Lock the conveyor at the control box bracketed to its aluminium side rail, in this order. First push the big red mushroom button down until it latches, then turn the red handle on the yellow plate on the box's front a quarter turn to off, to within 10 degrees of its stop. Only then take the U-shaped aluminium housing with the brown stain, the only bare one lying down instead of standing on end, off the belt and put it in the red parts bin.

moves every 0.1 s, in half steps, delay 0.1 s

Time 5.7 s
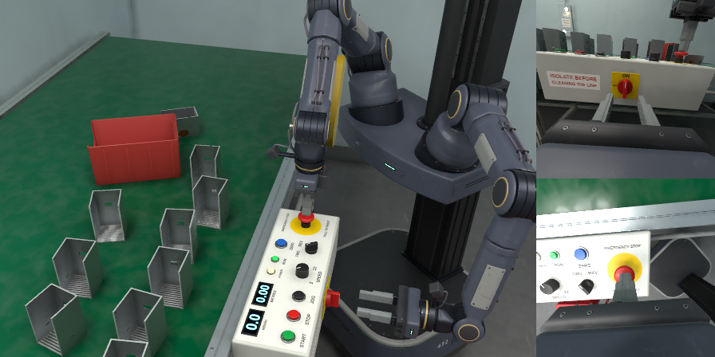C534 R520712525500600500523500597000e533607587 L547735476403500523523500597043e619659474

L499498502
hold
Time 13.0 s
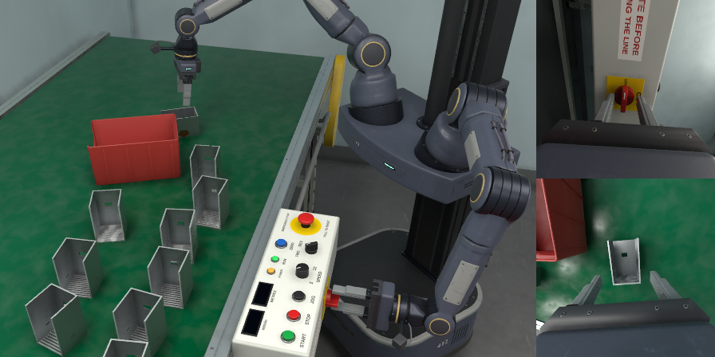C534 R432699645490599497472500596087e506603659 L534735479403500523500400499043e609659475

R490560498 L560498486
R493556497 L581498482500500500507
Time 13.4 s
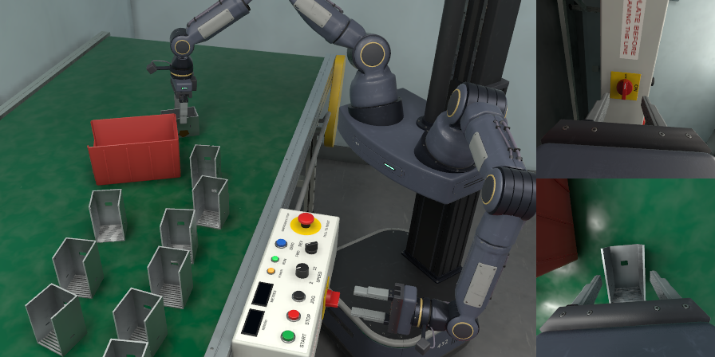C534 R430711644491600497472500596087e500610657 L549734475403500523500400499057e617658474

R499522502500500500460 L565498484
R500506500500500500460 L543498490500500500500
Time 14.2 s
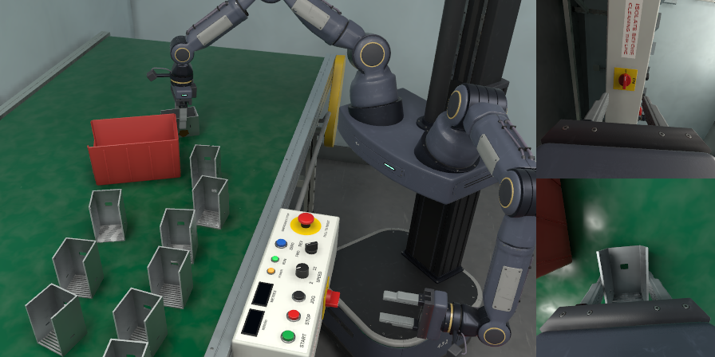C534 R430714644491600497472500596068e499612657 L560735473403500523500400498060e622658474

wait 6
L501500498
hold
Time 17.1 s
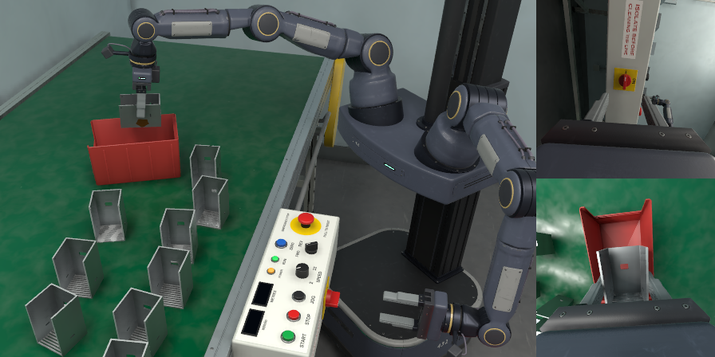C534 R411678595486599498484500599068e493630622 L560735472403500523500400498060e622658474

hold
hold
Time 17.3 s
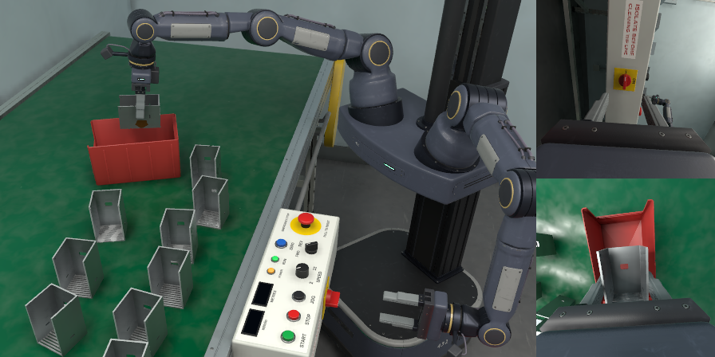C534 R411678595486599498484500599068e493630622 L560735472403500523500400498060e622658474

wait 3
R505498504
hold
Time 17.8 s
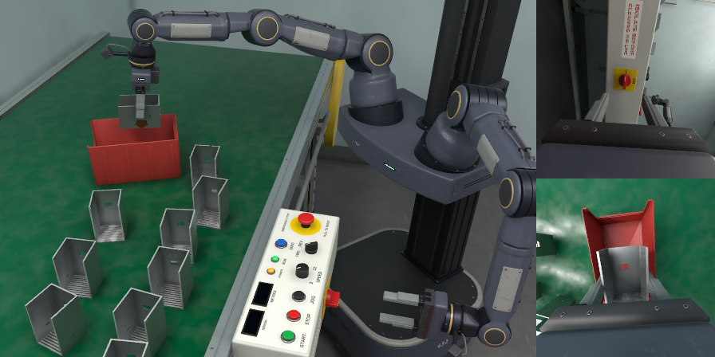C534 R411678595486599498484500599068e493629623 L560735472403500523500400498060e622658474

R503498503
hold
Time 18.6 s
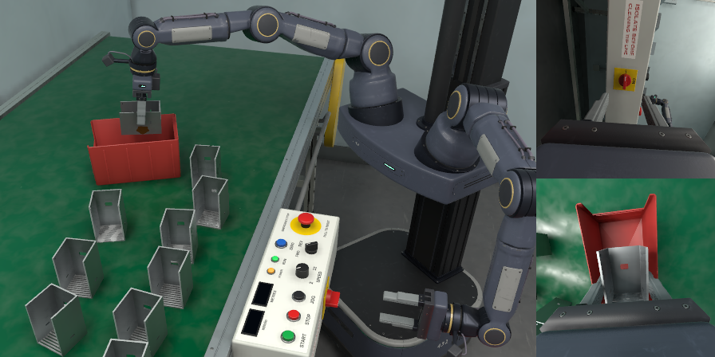C534 R411687595487599498484500599068e492630624 L560735472403500523500400498060e622658474

R501576503
R499570502501500498500
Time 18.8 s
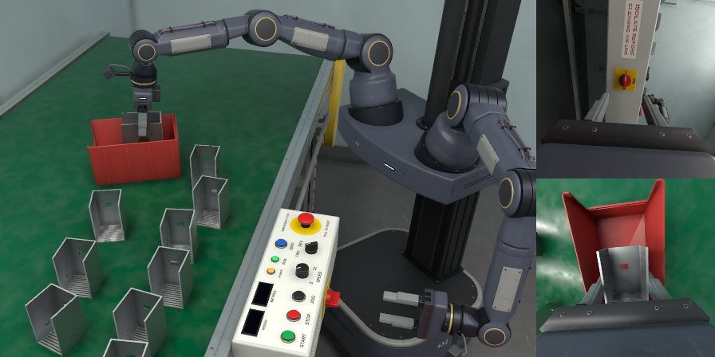C534 R411696595488599498484500599068e491634624 L560735472403500523500400498060e622658474

R499562502501500498500
R499550502
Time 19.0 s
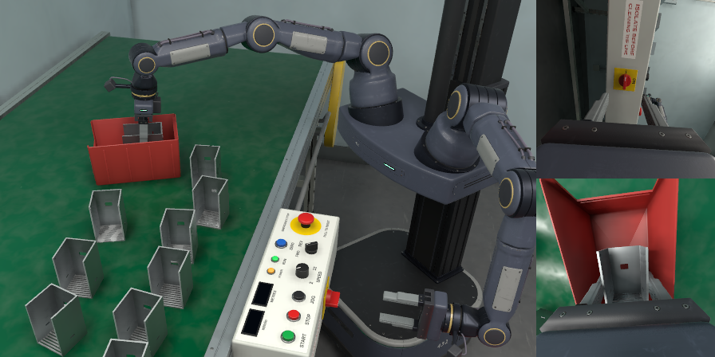C534 R411704595489599498484500599068e490638623 L560735472403500523500400498060e622658474

R502536501
R504528502499500497500
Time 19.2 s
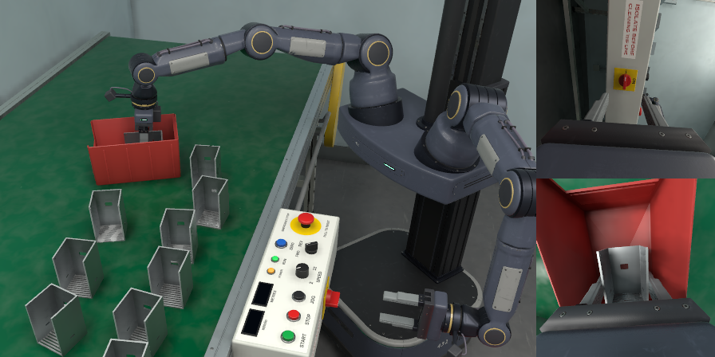C534 R410708595489599499484500599068e490640623 L560735472403500523500400498060e622658474

R501524503
R501514503
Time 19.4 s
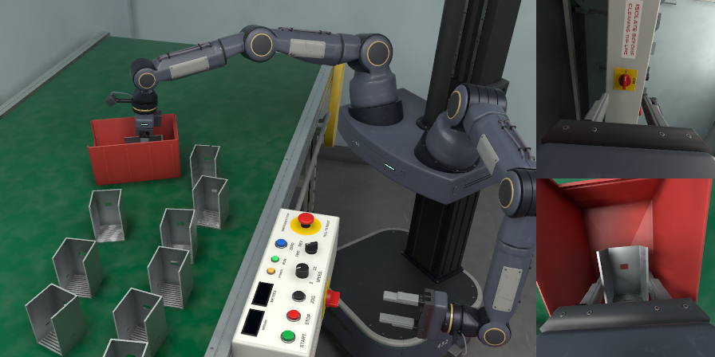C534 R411712595491600498484500599068e489644622 L560735472403500523500400498060e622658474

hold
R504500502
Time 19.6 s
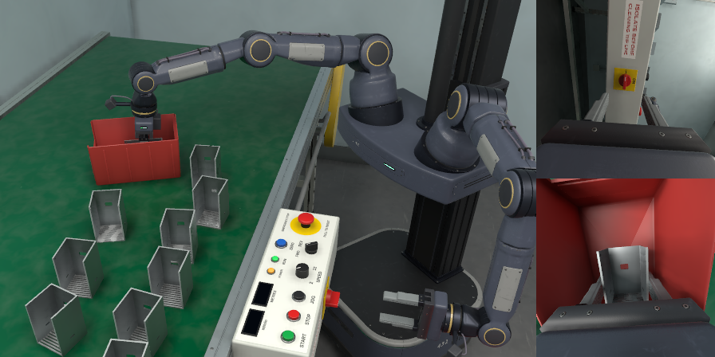C534 R410713595491600498483500599068e489644622 L560735472403500523500400498060e622658474

hold
R504502502500500500512
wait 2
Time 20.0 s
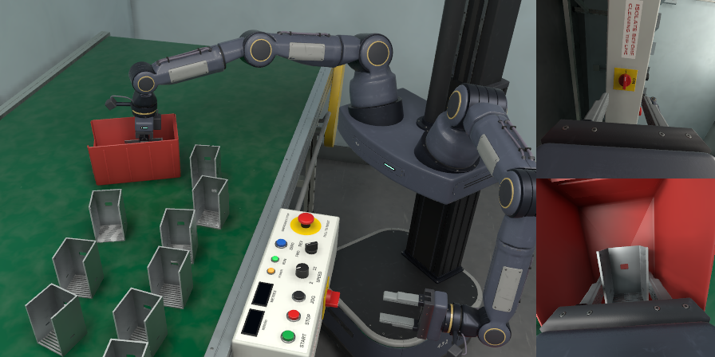C534 R410713595491600498484500599068e489644622 L560735472403500523500400498060e622658474

hold
R501500503
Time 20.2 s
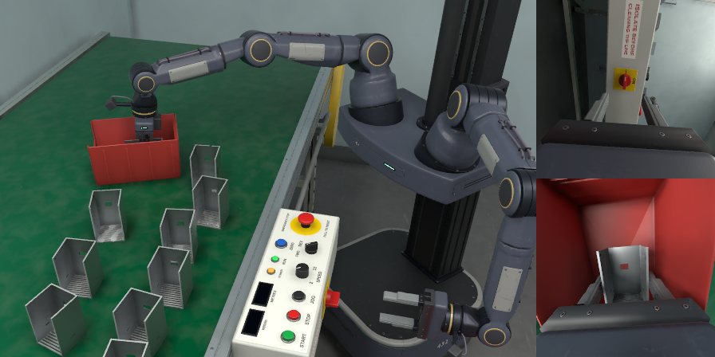C534 R411714595491600498483500599080e489645622 L560735472403500523500400498060e622658474

hold
R501494503
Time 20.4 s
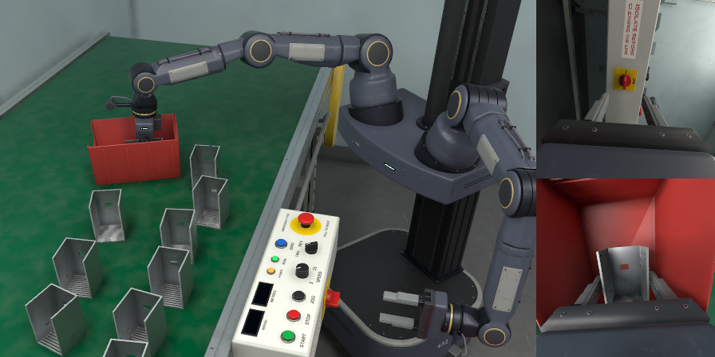C534 R410713595491600499483500599080e489645622 L560735472403500523500400498060e622658474

R504478502499500502500
R504456502
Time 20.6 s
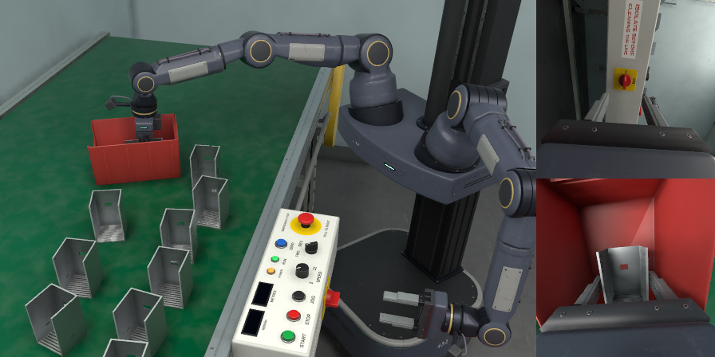C534 R410712595490600498483500599080e489643623 L560735472403500523500400498060e622658474

R506426502499500502500
R507404503498500504500
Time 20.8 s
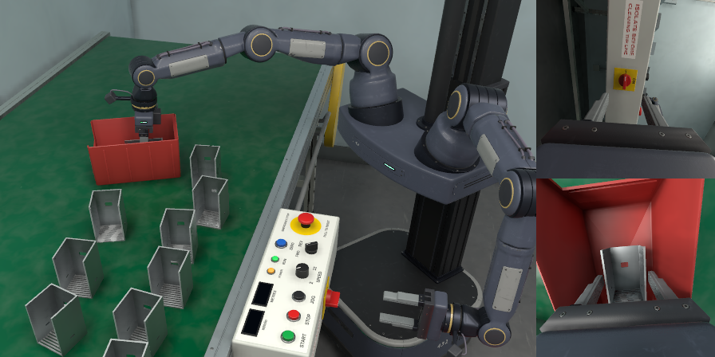C534 R411704595490599498484500599080e490638623 L560735472403500523500400498060e622658474

R522394505
R538398507
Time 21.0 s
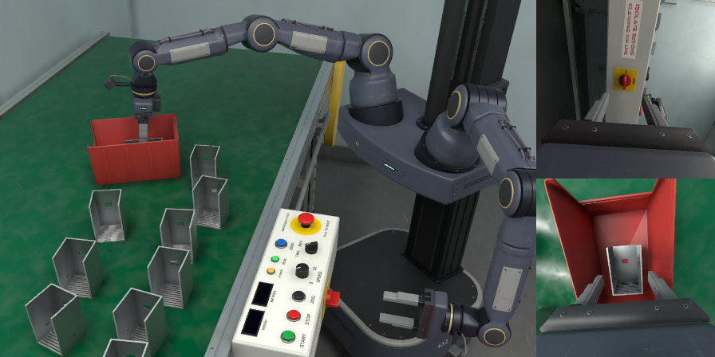C534 R412693595488599498484500599080e493628625 L560735472403500523500400498060e622658474

R558412511
R571426512
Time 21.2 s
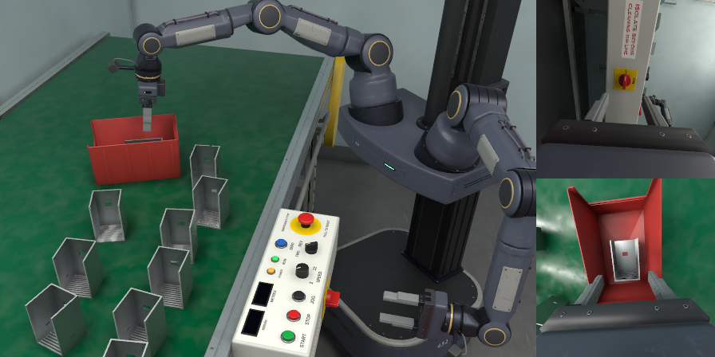C534 R418683596488599498484500599080e497616628 L560735472403500523500400498060e622658474

R563444511501498498500
R544464510
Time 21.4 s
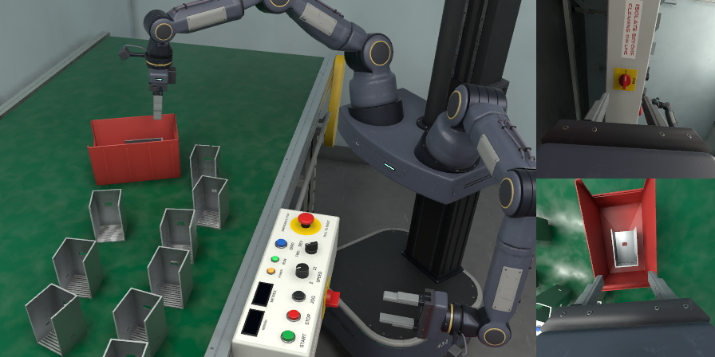C534 R425677597488599498483500599080e503607631 L560735472403500523500400498060e622658474

R523482507501500498500
hold
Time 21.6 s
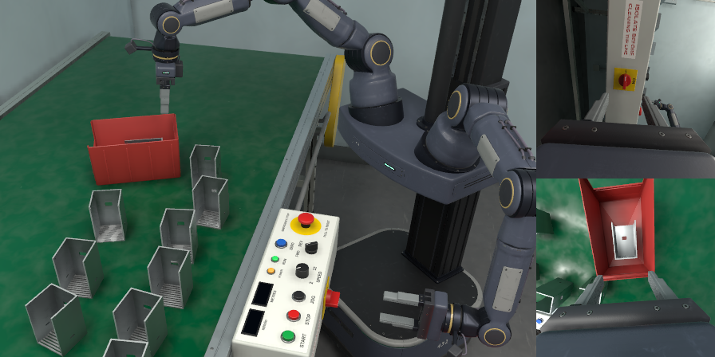C534 R428675598489599498483500599080e504605632 L560735472403500523500400498060e622658474

hold
hold
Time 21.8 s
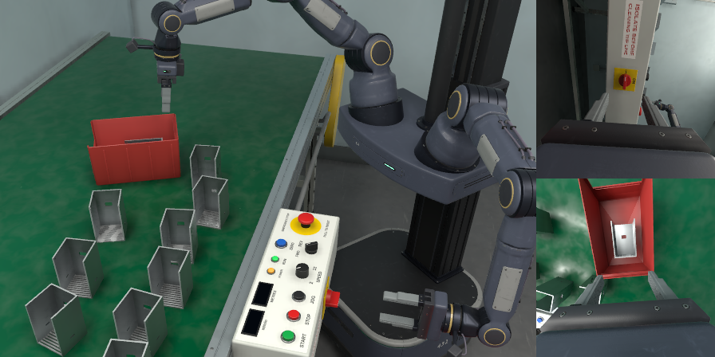C534 R428675598489599498483500599080e505604633 L560735472403500523500400498060e622658474

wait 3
R500498500
hold
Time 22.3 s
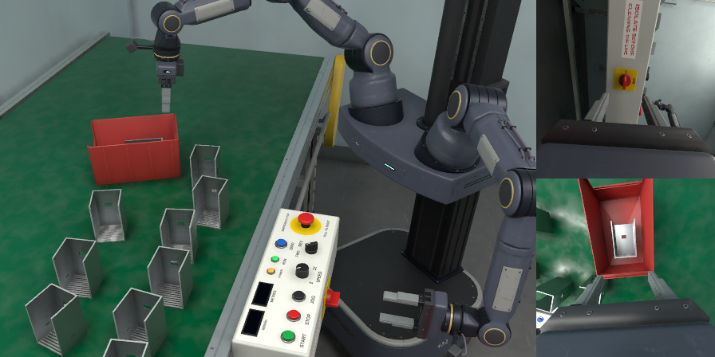C534 R428675598489599498483500599080e504604632 L560735472403500523500400498060e622658474

hold
hold
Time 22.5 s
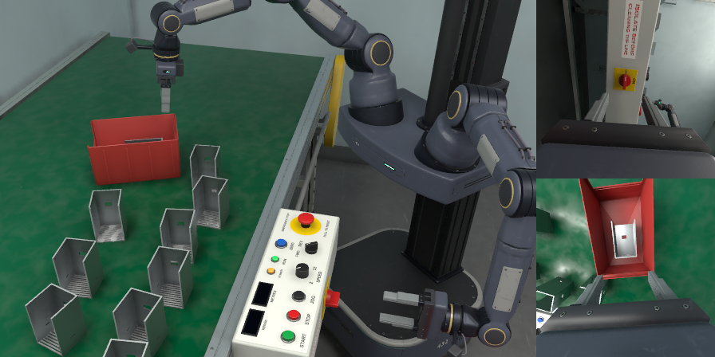C534 R428674598489599498483500599080e504604632 L560735472403500523500400498060e622658474

hold
hold
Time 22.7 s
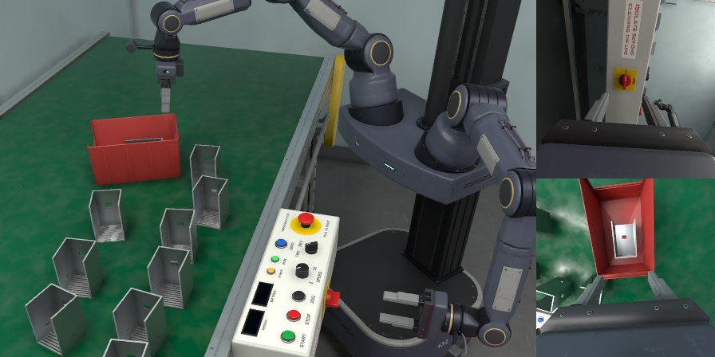C534 R428674598489599498483500599080e504604632 L560735472403500523500400498060e622658474

hold
hold
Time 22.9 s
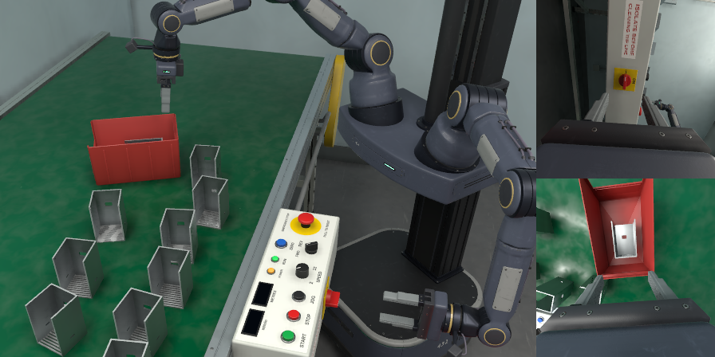C534 R428674598489599498483500599080e504604632 L560735472403500523500400498060e622658474

hold
hold
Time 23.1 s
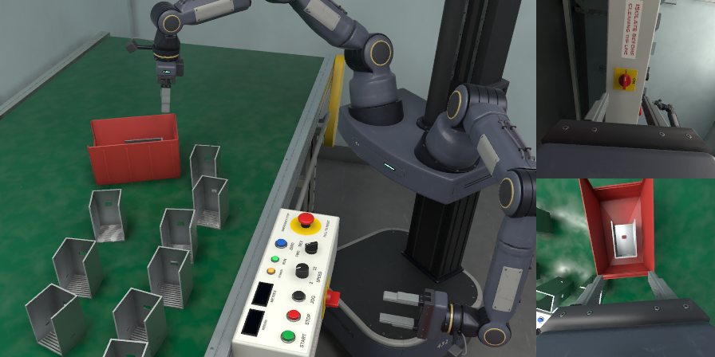C534 R428674598489599498483500599080e504604632 L560735472403500523500400498060e622658474

done
